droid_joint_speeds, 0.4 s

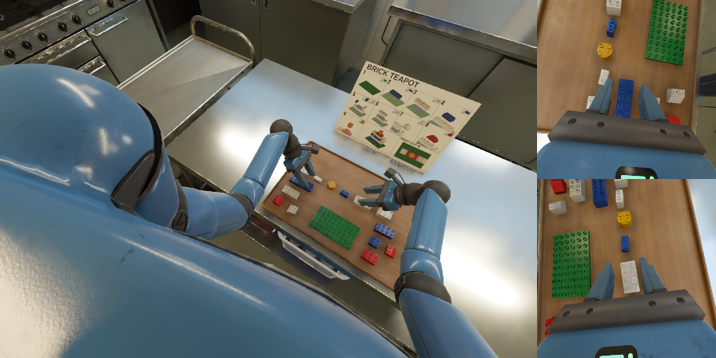R joints -4 29 55 39 -85 87, 592 -35 912, -4 63 -78, 100 6 0, 46. L joints 11 18 75 36 -99 83, 538 173 915, 0 -59 -81, -100 0 0, 46. Torso joints 787. Base. Camera 85 38 1696, 41 28 -87, 57 -82 0

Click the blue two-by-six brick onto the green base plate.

[0.00, 0.00, 0.00, 0.00, 0.00, 0.00, 0.51, 0.05, -0.01, 0.00, 0.00, -0.01, -0.02, 0.51, 0.000, 0.000, 0.000, 0.000]
